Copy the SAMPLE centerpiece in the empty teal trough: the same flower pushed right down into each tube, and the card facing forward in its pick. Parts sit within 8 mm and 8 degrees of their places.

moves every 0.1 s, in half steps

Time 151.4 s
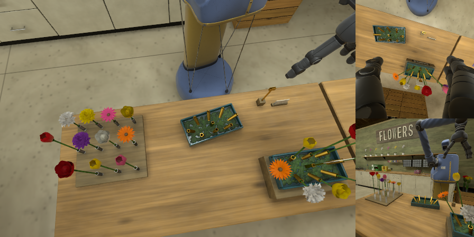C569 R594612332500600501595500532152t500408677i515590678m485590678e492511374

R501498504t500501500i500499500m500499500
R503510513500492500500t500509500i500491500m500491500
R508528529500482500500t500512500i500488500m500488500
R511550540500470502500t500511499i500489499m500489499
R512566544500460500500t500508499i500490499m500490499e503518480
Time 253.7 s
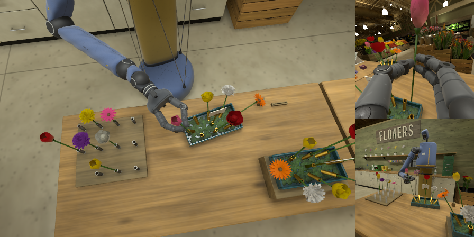C569 R501671307568496427430526434000t500488676i515511678m485510678e355676435

R542524506501480496500
R518508502
R506502501500496500500
hold
R501498502
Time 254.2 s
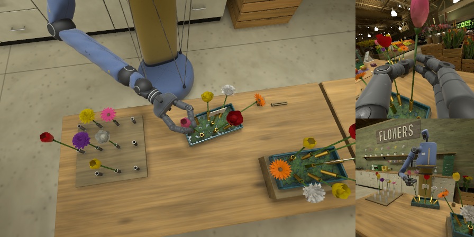C569 R507675308574494433437528428000t500488676i515511678m485510678e357675432

hold
hold
hold
R502496500503498503500
R502496500505498505500
R502494500504498507500t500512495i500489495
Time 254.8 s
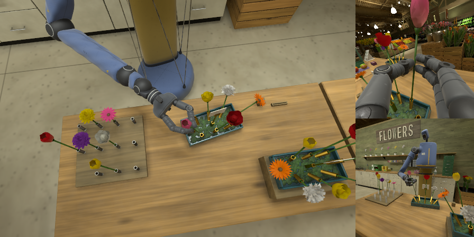C569 R507675308575498434437528428000t500488676i515511678m485510678e356674431

R504494501505498505500
R502494500503498503500
hold
R501498502
hold
hold
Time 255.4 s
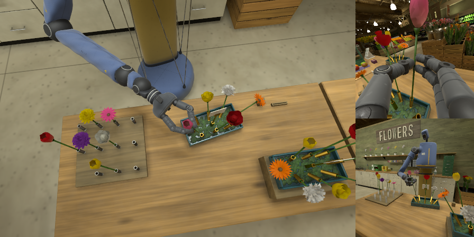C569 R508674307576501434437528428000t500488676i515510678m485510678e355673429

R509500498
R516502493
R516504492
R514502493
R509500496
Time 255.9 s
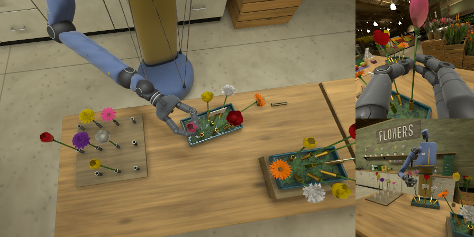C569 R511676305576501435437528428000t500488676i515510678m485510678e359674428

R506500499e502496490
R506502501
R503506503
R503508505502500500500
R505508505
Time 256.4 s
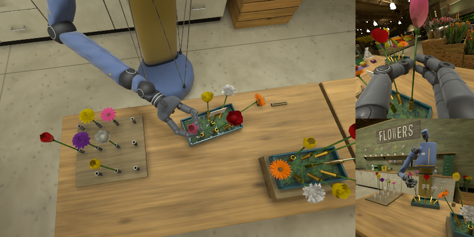C569 R512678305576501434437529428000t500488676i515510678m485510678e359674427

R503504505
hold
hold
hold
R505510505
R508524508
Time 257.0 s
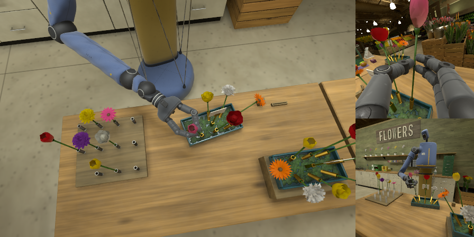C569 R512680305576502434437529428000t500488676i515510678m485510678e360675428

R510532509
R508530508
R508530510
R508528510
R506520508e504502499
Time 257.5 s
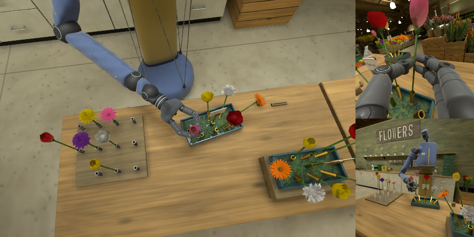C569 R514689307576501435437529428000t500488676i515510678m485510678e363678431

R503508505t500510496i500492497m500491497
Rt500503499i500497499m500497499
Rt500499500i500501500m500501500
Rt500498500i500502500m500502500
Rt500497500i500503500m500503500
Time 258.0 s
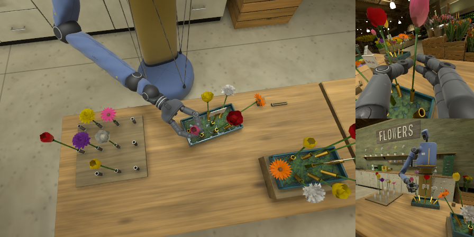C569 R514690307575501434437529428003t500486677i515512678m485512679e363677430

Rt500496500i500504500m500504500
Rt500494500i500506500m500507500
R501496502
hold
hold
hold
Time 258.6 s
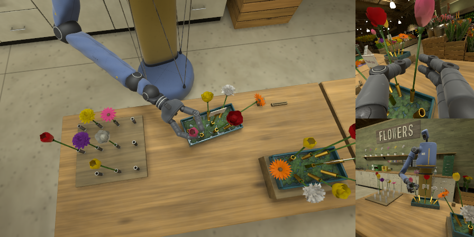C569 R515690307576501434437529428017t500479677i515519678m485519679e363677430

hold
R483498521
R460498540t500498500i500503500m500502500
R441494548
R432488546t500498500e427474532
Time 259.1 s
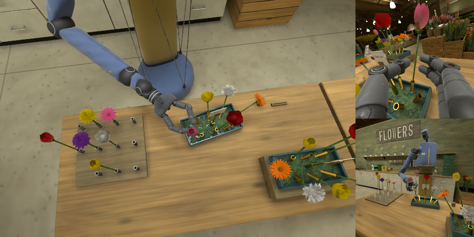C569 R507690314575502434437529428020t500478677i515520678m485520679e355676436

R419480538498496501500m500501499
R408470532497494503500
R401464526497490503500
R403462520495484503500e390416495
R402460516493480504500e390404486
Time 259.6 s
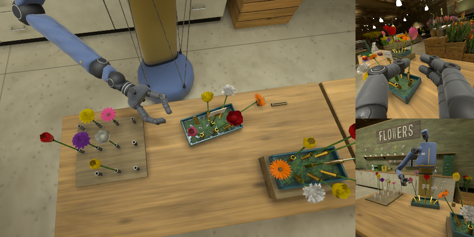C569 R478681323581503442443525422022t500477677i515521678m485521678e327659440

R402462514493480504500e398400488
R399462511495480505500e404394488
R399464509495478505500e413390486
R398464507493478504500e421388486
R396468504493478504500e431388486
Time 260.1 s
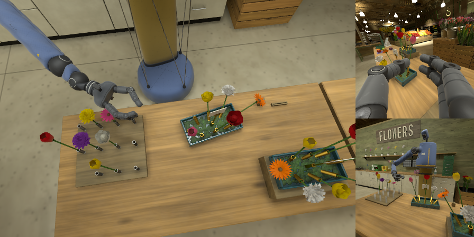C569 R450672326591505458458518411022t500477677i515522678m485521678e302630437

R395472502492476506500
R395474500492476506500
R394478498492478506500
R393484493492478506500
R394488489495478505500
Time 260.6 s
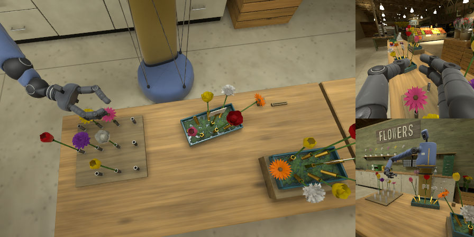C569 R424668326596508475474510404022t500477677i515522678m485521678e289602433

R392496487495478505500
R393502485493478504500
R395504481495480505500
R410508481495484505500
R425510480495486505500
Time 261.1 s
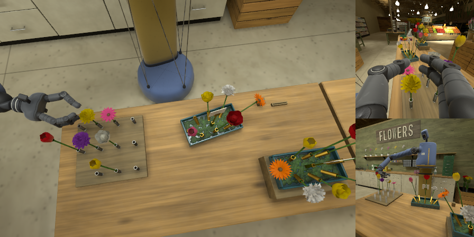C569 R393670321599513494493504400022t500477677i515522678m485521678e287590428

R433514480497488503500
R443514480498490501500
R449516480500494502500
R452518478499496504500
R456520477498496501500
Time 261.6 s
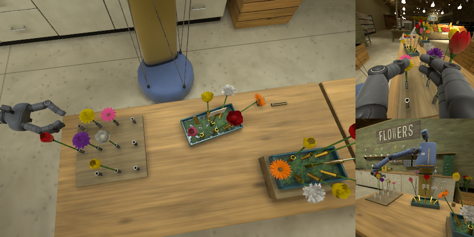C569 R377675315599514500500503400022t500477677i515522678m485521678e291591420

R459524472
R462528468
R467530467
R473532465
R483534461500500502500
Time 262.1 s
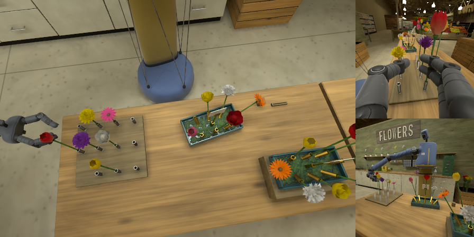C569 R367685305599514501500502400022t500477677i515522678m485521678e298596408

R487536460
R498542456e556532437
R512550449e569544432
R518540459e565544443
R520520478
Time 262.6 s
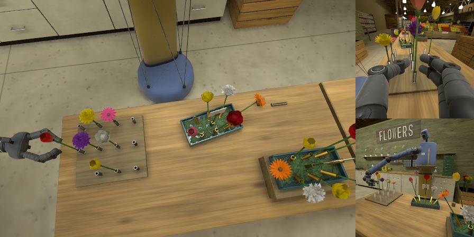C569 R368696293599514501501502400022t500477677i515522678m485521678e313604393

R511504496
R507498504
hold
hold
hold
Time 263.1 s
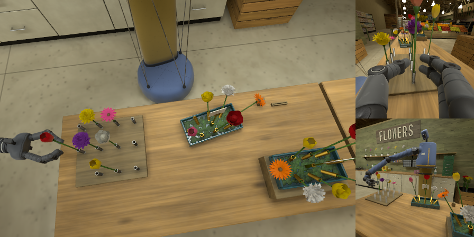C569 R369697293599514501500502400022t500477677i515522678m485521678e314605392

hold
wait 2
R503496503
R503496503
hold
hold
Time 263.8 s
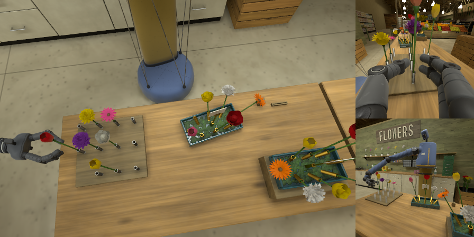C569 R369697292599515500500502400022t500477677i515522678m485521678e314605392

R525496506
R550496508
R559496510
R559496510
R559496510
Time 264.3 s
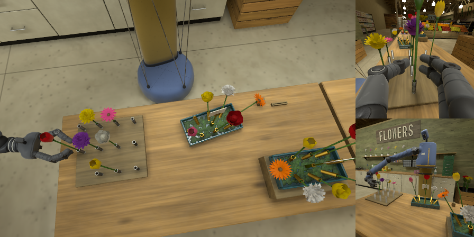C569 R379697293599515501500502400022t500477677i515522678m485521678e313606394

R557498509
R557496509
R557496511
R553496510
R547496509
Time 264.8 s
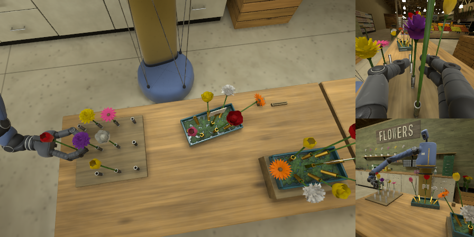C569 R396697295599515501500502400022t500477677i515522678m485521678e313609396

R527496506
R509496504
hold
Rt500505500i500496500m500497500
Rt500506500i500495500m500496500
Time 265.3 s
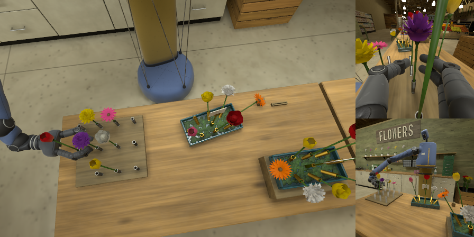C569 R400697296599515500500502400018t500479677i515520678m485520678e313610397

Rt500506500i500495500m500496500
Rt500506500i500495500m500496500
Rt500506500i500495500m500496500
Rt500506500i500495500m500496500
Rt500506500i500495500m500496500
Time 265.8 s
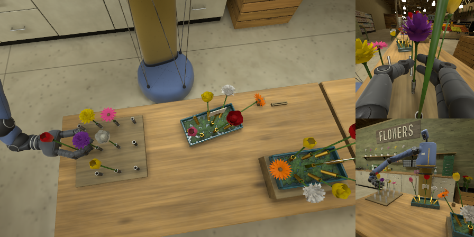C569 R400697296599514500500502400003t500488677i515513679m485514678e313610397

Rt500501500i500499500m500496501
Rm500496500
Rt500505498i500496498m500499499
Rt500511496i500492497m500496498
Rt500515493i500489496m500492496
